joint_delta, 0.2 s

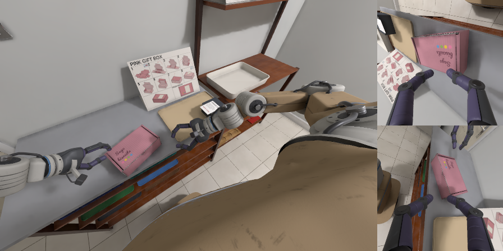R joints 42 65 -66 133 -31 -18 117, 341 -142 150, 39 69 -60, 85 -2 53, 28, tips 0 -22 146, 0 22 147. L joints 59 42 -61 111 -61 -20 68, 437 123 146, 35 -54 -76, -18 76 -62, 26, tips 0 21 147, 0 -21 147. Torso joints 557. Base. Head -32 52. Camera 81 -41 600, 53 -32 -79, -52 -85 0

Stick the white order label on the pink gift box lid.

R500499500499499501500499t500500500i500500500 L500499500499500500500499t500501500i500500500 B493532440 E500500
